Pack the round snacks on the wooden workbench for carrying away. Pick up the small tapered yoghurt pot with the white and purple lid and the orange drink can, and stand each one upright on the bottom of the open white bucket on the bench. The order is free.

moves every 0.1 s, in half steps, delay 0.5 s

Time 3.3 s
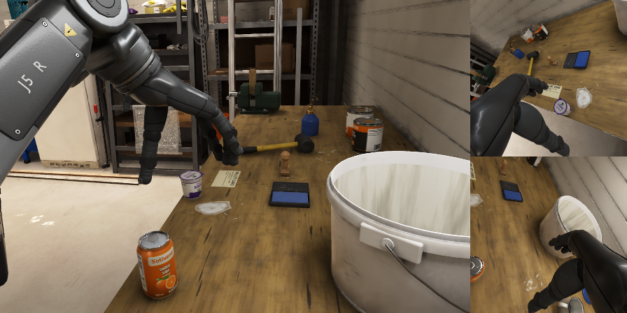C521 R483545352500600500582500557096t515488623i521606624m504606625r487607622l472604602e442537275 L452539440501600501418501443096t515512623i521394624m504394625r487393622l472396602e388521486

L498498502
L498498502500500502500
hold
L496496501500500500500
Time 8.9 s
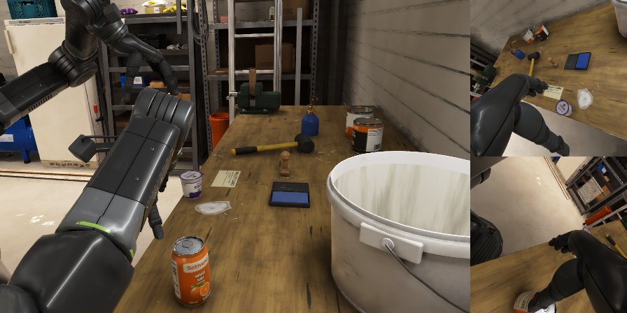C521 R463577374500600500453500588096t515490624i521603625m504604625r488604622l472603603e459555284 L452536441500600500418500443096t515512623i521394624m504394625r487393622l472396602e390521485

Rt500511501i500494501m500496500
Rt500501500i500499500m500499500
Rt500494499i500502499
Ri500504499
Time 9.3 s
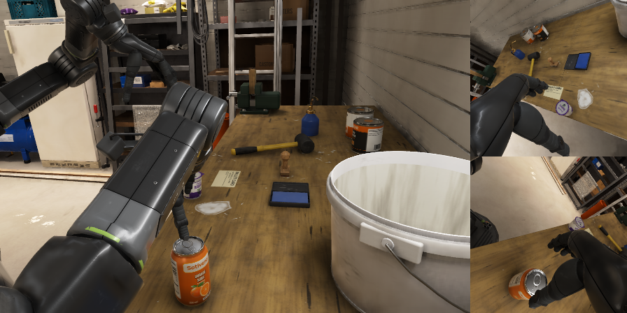C521 R475577370500600500457500591087t515497626i521598626m504601625r488599622l472598606e458555284 L452536441500600500418500443096t515512623i521394624m504394625r487393622l472396602e390521485

R496512501t500498499i500501500m500499500r500497500l500499500
R494536501t500508501i500496501m500497500
R494558499t500501500i500499500m500499500r500498500
R496568499t500507501i500496500m500497500
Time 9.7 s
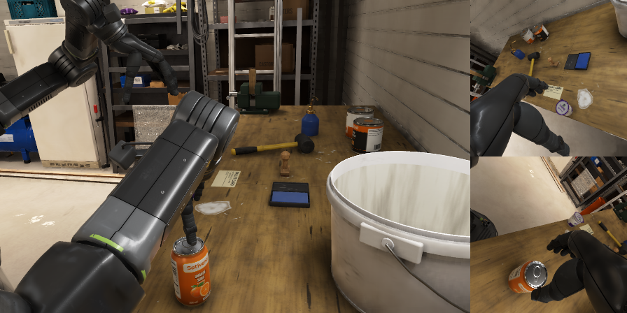C521 R476579369500600500458500591080t515502626i521595626m504598625r488599622l472598606e458555283 L452536441500600500418500443096t515512623i521394624m504394625r487393622l472396602e390521485

R498564500t500497499i500501499m500499500
R498552500t500502500i500499500m500498500
R496532501500500498500t500496499i500502500m500501500
R496512501
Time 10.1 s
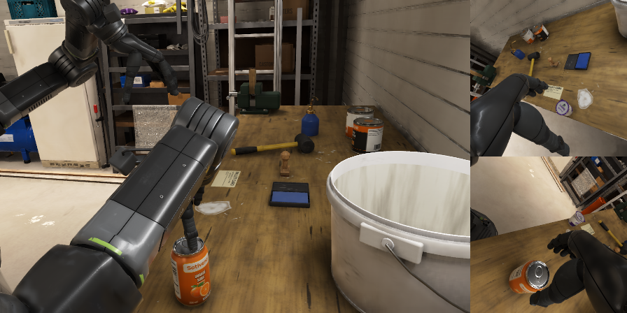C521 R476584369500600500458500591081t515500625i521595626m504596625r488597622l473594607e457556282 L452536441500600500418500443096t515512623i521394624m504394625r487393622l472396602e390521485

hold
hold
Rt500503500i500498500m500497500r500497500l499496501
Rt500508500i500493500m500491500r500492500l499491502
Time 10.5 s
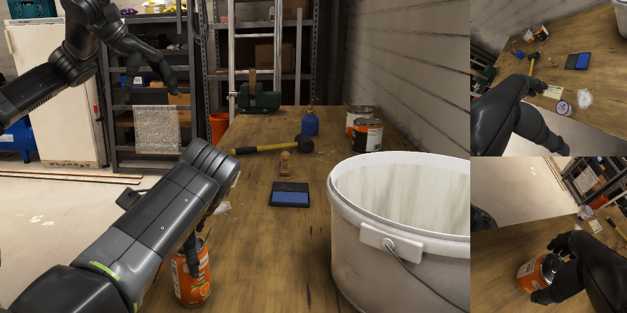C521 R476596369500600500458500591079t515501625i521595626m504595625r488596622l473593608e455556280 L452536440500600500418500443096t515512623i521394624m504394625r487393622l472396602e390521485

Rt500512500i500489500m500488500r500488500l500488501
Rt500512500i500489500m500488500r500488500
Rt500506500i500489500m500488500r500488500l500496498
Rt500498500i500489500m500501500r500489500l499500499
Rt500506500i500498500m500498500r500498500l499501500
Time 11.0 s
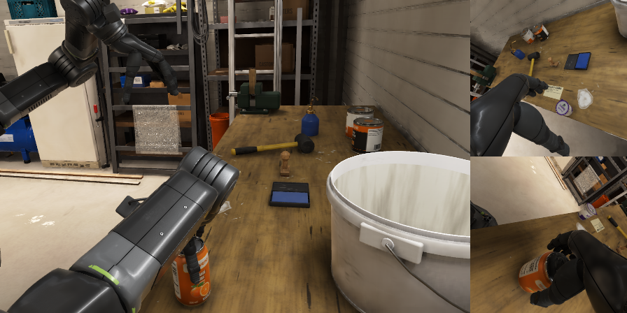C521 R476597369501600500458500591079t515500624i521595626m504594625r488594622l473589609e455556280 L452536441500600500418500443096t515512623i521394624m504394625r487393622l472396602e390521485

R498498500t501525498i500493499m500495499
Rt502541492i499486497m500490498l500501500
Rt503543489i499481496m500488497r500495499
R498494500t502542489i499477496m501484497r500493499
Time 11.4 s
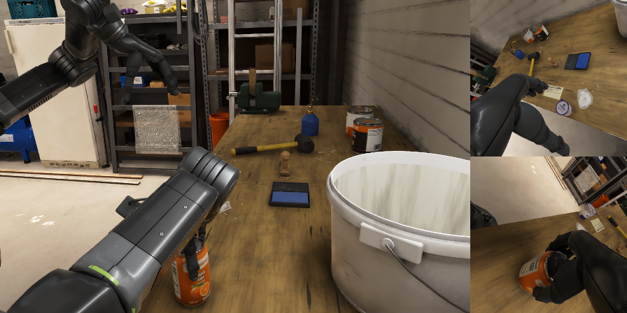C521 R476597369501600500458500591060t515507624i521581626m504583626r488579622l473578609e455556280 L452536440500600500418500443096t515512623i521394624m504394625r487393622l472396602e390521485

R500480500m501482497l500497500
R508462498500504500500r501493499
R523444491500512500500r501493499
R538430486500520500500
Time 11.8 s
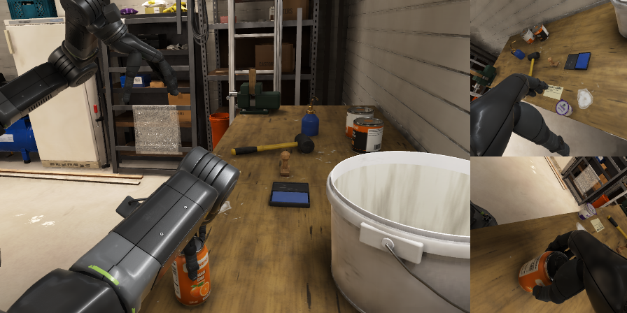C521 R476597369501600500458500591057t516511624i521582625m504584626r487579622l472580609e455556280 L452536440500600500418500443096t515512623i521394624m504394625r487393622l472396602e390521485

R552418485500528500500
R561412488500532500500
R563412489500536500500
R566416493500536498500t500542488m501484496
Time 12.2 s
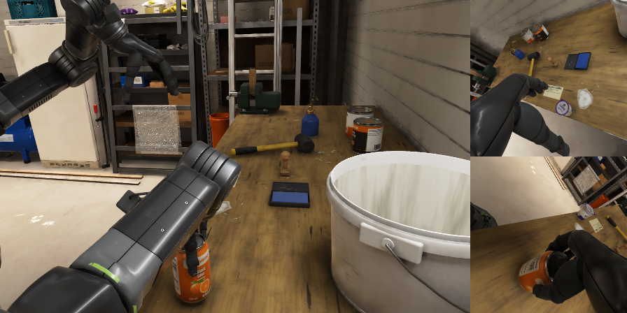C521 R478593368500600500460500592057t516510625i521581625m503584626r487578622l472577609e455556281 L452536441500600500418500443096t515512623i521394624m504394625r487393622l472396602e390521485

R567418497500538498500e528484529
R567422500500538498500e532484538
R568424502500536498500e533480540
R571428506500536500500e537478550
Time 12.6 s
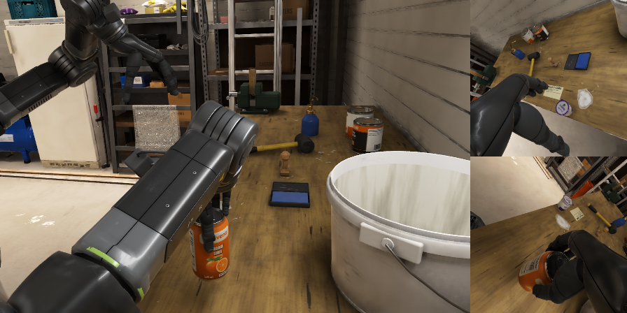C521 R489577365500600500480500598057t517510625i521581625m503583626r487577622l472577609e458555283 L452536440500600500418500443096t515512623i521394624m504394625r487393622l472396602e390521485

R573428509500538498500
R576428513500538498500
R579428515500536498500
R579432518500536498500
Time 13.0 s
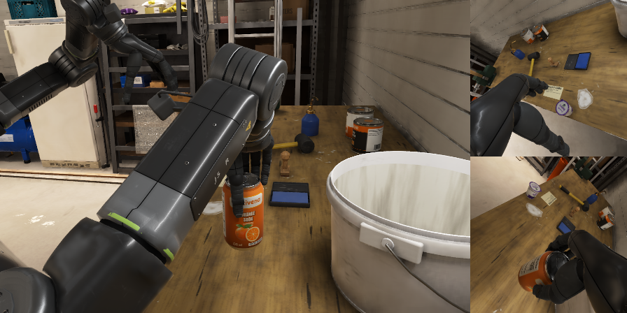C521 R504561365500600500507500600057t516510624i521581625m503583626r487577622l472577609e465552291 L452535441500600500418500443096t515512623i521394624m504394625r487393622l472396602e390521485

R575440519500532498500
R571448520500528498500
R561462518497522496500
R544478517497516496500
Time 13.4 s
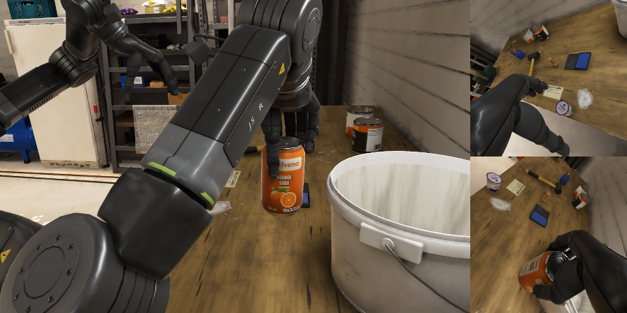C521 R521546366499600500534500594057t516510624i521581625m503583626r487577622l472577609e473545304 L452536441500600500418500443096t515512623i521394624m504394625r487393622l472396602e390522485

R525490511499510496500t499542489
hold
R498496498500500498500
hold
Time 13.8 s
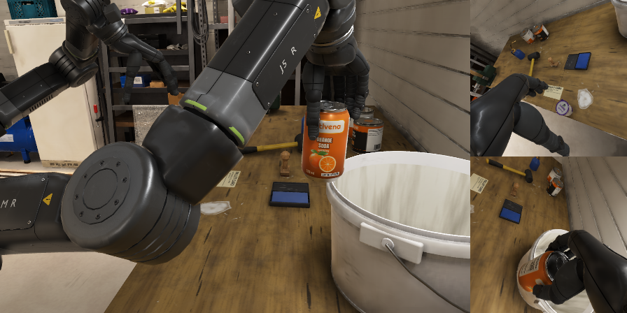C521 R537535370499600501554500584057t516510624i521581625m503583626r487577622l472577609e477535319 L452536441500600500418500443096t515512623i521394624m504394625r487393622l472396602e390522485

hold
R515500513500506498500
R533510522500510498500
R547530529500516500500
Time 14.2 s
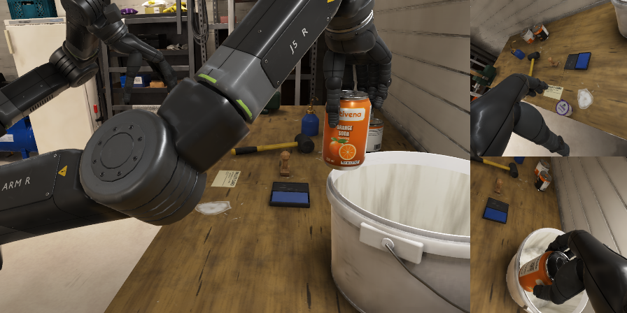C521 R542534372500600500559500581057t515510624i521580625m504583626r487578622l472577609e477534322 L452536441500600500418500443096t515512623i521394624m504394625r487393622l472396602e390521485

R549548531500520500500
R548568533500524498500
R541578532500522498500e511532514
R535586532500522498500
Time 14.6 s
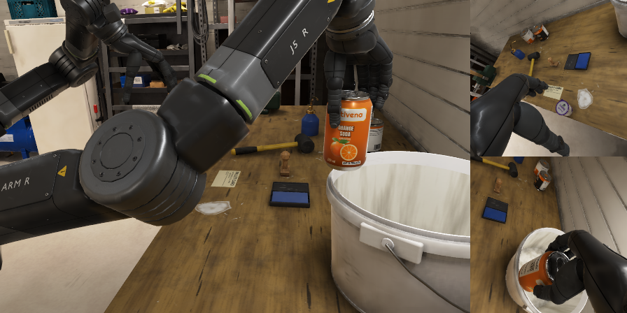C521 R544534373500600500561500579057t515510624i521580625m504583626r487578622l472577609e477533326 L452535440500600500418500443096t515512623i521394624m504394625r487393622l472396602e390522485

R530588529500520498500
R526592529500518498500
R522594530500516500500
R518592527500516500500
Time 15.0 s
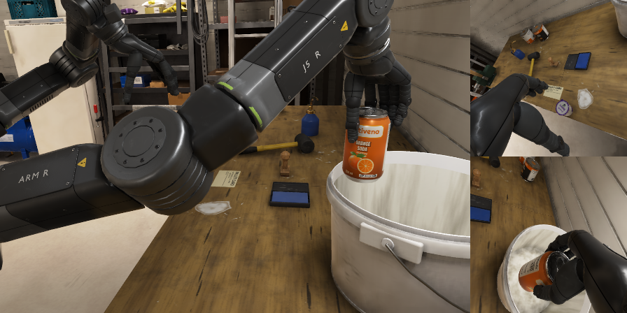C521 R555547380500600500572500570057t515510624i521580625m504583626r487578622l472577609e480538331 L452536441500600500418500443096t515512623i521394624m504394625r487393622l472396602e390521485

R515590525500514498500
R513586524500512498500
R510576520500508498500e502530518
R504560511e502520510
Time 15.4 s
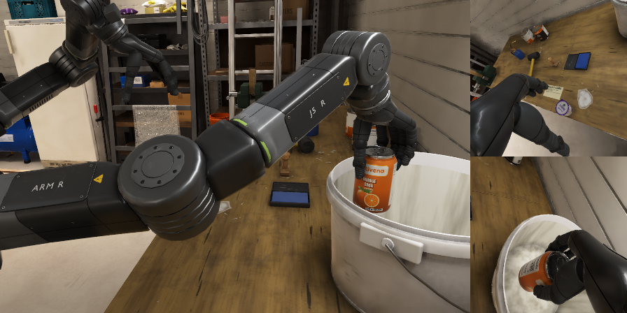C521 R562567386500600500581500559057t515510624i521580625m504583626r487578622l472577609e481547333 L452536440500600500418500443096t515512623i521394624m504394625r487393622l472396602e390521485

R499544504500502500500
R496526499
R496514499
hold
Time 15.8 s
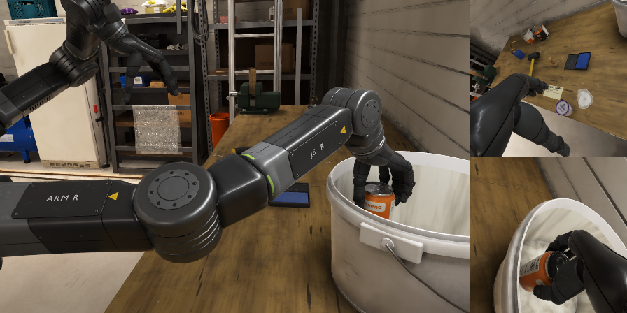C521 R566587391500600500586500551057t515510624i521580625m504583626r487578622l472577609e482556336 L452536441500600500418500443096t515512623i521394624m504394625r487393622l472396602e390521485

hold
hold
Rt500533494i499483498m501488498r501495499
Rt500511499i500494499m500496499r500498500
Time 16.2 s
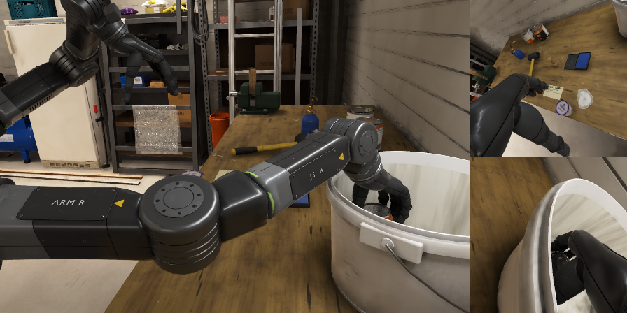C521 R567596392500600500587500550057t515510624i521580625m504583626r487578622l472577609e482558336 L452536441500600500418500443096t515512623i521394624m504394625r487393622l472396602e390521485

R498496500t500499500i500501500m500501500r500501500l500501500
Rt500499500i500501500m500501500l500502500
R496494501t500499500i500502500m500502500r500502500l500503500
Rt500499500i500502500m500502500r500503500l500503500
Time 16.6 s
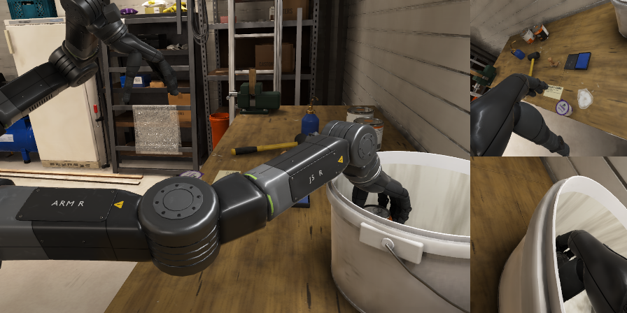C521 R567596392500600500587500550058t515509625i521581626m504584626r487578622l472577609e482559336 L452536441500600500418500443096t515512623i521394624m504394625r487393622l472396602e390521485

Rt500495499i500506500m500505500r500507500l500507500
Rt500492499i500510500m500510500r500512500l501511499
Rt500489500i500514500m500514500r500515500l501513497
Rr500512500l500510497
Rm501504500l500506498
R496496501m501499500l499504498
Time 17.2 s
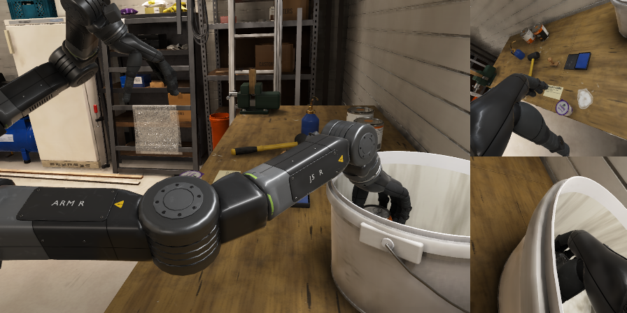C521 R567596392500600499587500550066t515505624i521585626m503587626r487582622l472582609e482558336 L452536441500600500418500443096t515512623i521394624m504394625r487393622l472396602e390521485

Rt500501500l500502499
hold
hold
hold
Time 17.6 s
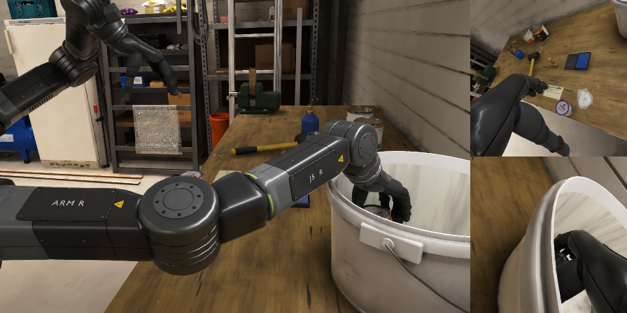C521 R567596392500600500587500550090t515495624i521599626m503600626r487598622l472596606e482558336 L452536441500600500418500443096t515512623i521394624m504394625r487393622l472396602e390521485

R496480501 L489494518e482490512
R496460501 L484488540e460482526
R496436499 L476482560e442474534
R493420497 L472480571e430472537
R492400489500502500500 L468478582e419468535
R485390485 L467476586e421478534
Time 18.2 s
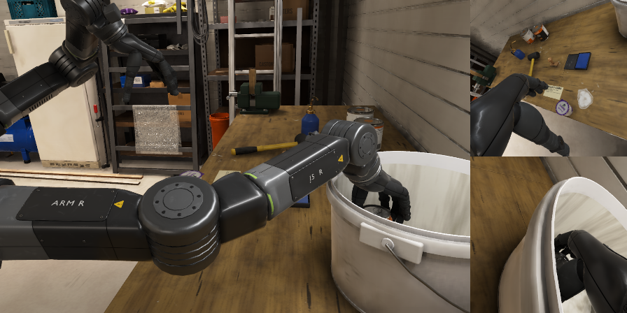C521 R567596392500600499587500550089t515495624i521599626m504599626r487598622l473597606e482558336 L452536441500600500418500443096t515512623i521394624m504394625r487393622l472396602e389521486

R471388490498502502500 L465476591e433496534
R454396505498504502500 L467476588e445510532
R436414525498504502500 L468478592
R421436541498504502500 L467476590
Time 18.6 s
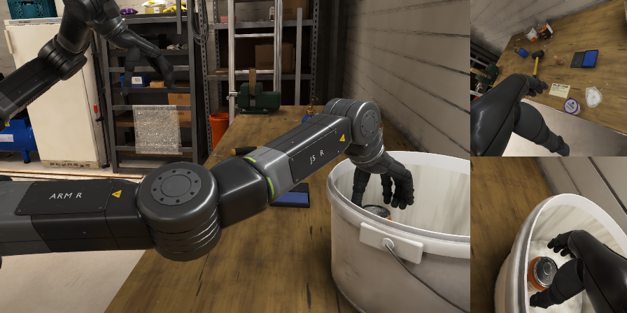C521 R566582392500600500587500550089t515495624i521599626m504599626r487599622l473597606e482550338 L448532454500600500418500443096t515512623i521394624m504394625r487393622l472396602e374515493

R411460555498504502500 L469478580
R405482562498504502500 L473482569
R406500568499504504500e498502502 L480486551
R408512570499504504500 L485490536
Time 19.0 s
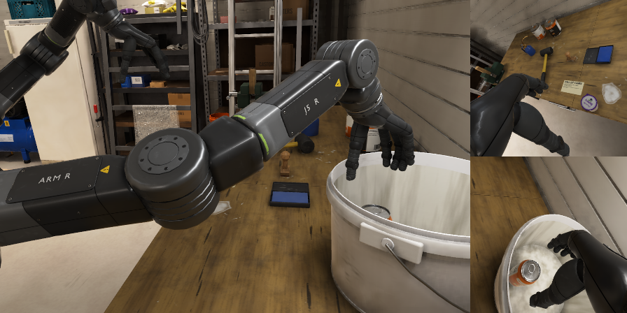C521 R560560391499600499588501547089t515495624i521599626m504599626r487599622l473598606e481541337 L441528473500600500418500443096t515512623i521394624m504394625r487393622l472396602e361516500

R410520571499504504500 L491494518
R412526569499506504500
R410526569499506504500
R410526571499504504500e500504541 L498496498
